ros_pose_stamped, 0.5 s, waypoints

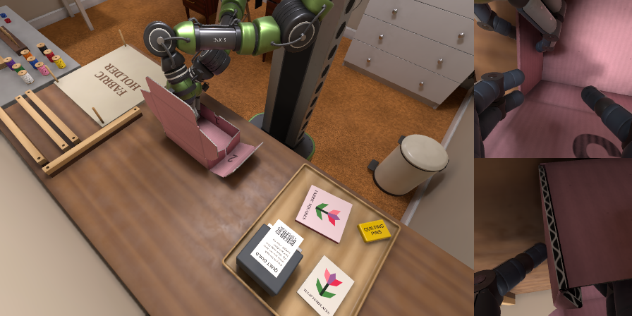R 496 -116 30, 58 12 -81, -7 99 9, 11, tips 0 -12 144, 12 17 145, -12 14 145. L 531 -62 118, 2 -21 -98, 2 98 -21, 55, tips 0 37 146, 12 -35 147, -12 -36 147. Base. Camera 824 408 690, -41 -34 -84, -65 76 1
right_pose: {position: {x: 0.4962, y: -0.1161, z: 0.0301}, orientation: {x: -0.019, y: 0.950, z: 0.055, w: 0.307}}
right_gripper: {position: 0.0110}
right_thumb: {thumb_x: 0.0000, thumb_y: -0.0124, thumb_z: 0.1437}
right_index: {index_x: 0.0115, index_y: 0.0169, index_z: 0.1454}
right_middle: {middle_x: -0.0115, middle_y: 0.0144, middle_z: 0.1454}
left_pose: {position: {x: 0.5312, y: -0.0617, z: 0.1184}, orientation: {x: 0.007, y: 0.994, z: -0.107, w: 0.012}}
left_gripper: {position: 0.0550}
left_thumb: {thumb_x: 0.0000, thumb_y: 0.0367, thumb_z: 0.1455}
left_index: {index_x: 0.0115, index_y: -0.0353, index_z: 0.1469}
left_middle: {middle_x: -0.0115, middle_y: -0.0357, middle_z: 0.1470}
base: {forward: 0.0000, left: 0.0000, turn_left: 0.000}

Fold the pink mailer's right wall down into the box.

right_pose: {position: {x: 0.4961, y: -0.1171, z: 0.0271}, orientation: {x: -0.018, y: 0.951, z: 0.056, w: 0.304}}
right_gripper: {position: 0.0000}
right_thumb: {thumb_x: 0.0000, thumb_y: -0.0078, thumb_z: 0.1419}
right_index: {index_x: 0.0115, index_y: 0.0117, index_z: 0.1442}
right_middle: {middle_x: -0.0115, middle_y: 0.0066, middle_z: 0.1425}
left_pose: {position: {x: 0.5337, y: -0.0778, z: 0.1042}, orientation: {x: 0.001, y: 0.992, z: -0.129, w: 0.007}}
left_gripper: {position: 0.0555}
left_thumb: {thumb_x: 0.0000, thumb_y: 0.0368, thumb_z: 0.1460}
left_index: {index_x: 0.0115, index_y: -0.0357, index_z: 0.1469}
left_middle: {middle_x: -0.0115, middle_y: -0.0361, middle_z: 0.1470}
base: {forward: 0.0001, left: -0.0001, turn_left: 0.000}
